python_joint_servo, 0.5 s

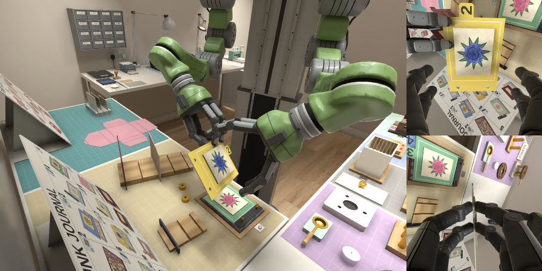R joints -9 -28 70 69 78 -111 -41, 474 42 230, 14 70 -70, -15 71 69, 0, tips 18 -7 146, 18 6 146, -18 6 146, -18 -7 146. L joints 13 -14 77 43 93 -127 -50, 541 119 244, 14 -71 -69, 14 71 -69, 121, tips 19 69 147, 18 -69 146, -18 -68 147, -18 69 146. Torso joints 791. Base. Camera 907 262 518, -75 -44 -49, -53 85 5
right.servo_j([-0.164, -0.484, 1.225, 1.204, 1.370, -1.936, -0.717])
right.gripper.move(0.000)
right.move_thumb(0.018, -0.007, 0.146)
right.move_index(0.018, 0.006, 0.146)
right.move_middle(-0.018, 0.006, 0.146)
right.move_ring(-0.018, -0.007, 0.146)
left.servo_j([0.221, -0.239, 1.347, 0.747, 1.615, -2.223, -0.871])
left.gripper.move(0.121)
left.move_thumb(0.019, 0.069, 0.147)
left.move_index(0.018, -0.069, 0.146)
left.move_middle(-0.018, -0.068, 0.147)
left.move_ring(-0.018, 0.069, 0.146)
torso.move(0.791)
base.move(0.000, 0.000, 0.000)

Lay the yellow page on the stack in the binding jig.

right.servo_j([-0.163, -0.478, 1.223, 1.199, 1.370, -1.935, -0.719])
right.move_thumb(0.018, 0.004, 0.140)
right.move_index(0.018, -0.012, 0.137)
right.move_middle(-0.018, -0.012, 0.137)
right.move_ring(-0.018, 0.011, 0.137)
left.servo_j([0.221, -0.229, 1.341, 0.739, 1.617, -2.222, -0.872])
left.move_thumb(0.019, 0.068, 0.147)
left.move_index(0.018, -0.068, 0.146)
base.move(0.012, 0.015, 0.027)
